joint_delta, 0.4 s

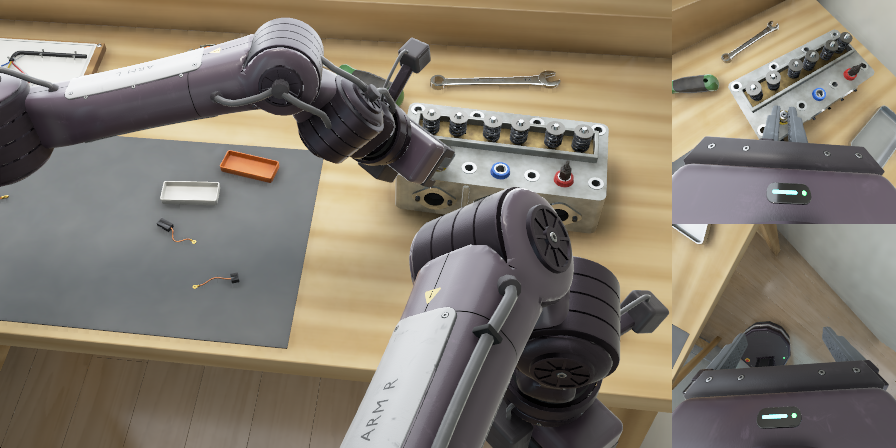R joints 134 26 -136 79 -76 43 132, 565 -242 166, 0 0 -100, 0 -100 0, 110. L joints 82 15 -69 54 -59 -41 111, 777 102 85, 67 4 -74, 7 -100 1, 11. Torso joints 637. Camera 286 -410 875, 34 51 -79, 80 -60 -4

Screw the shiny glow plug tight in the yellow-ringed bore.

R499499500499500500499500 L494565496528539668302489
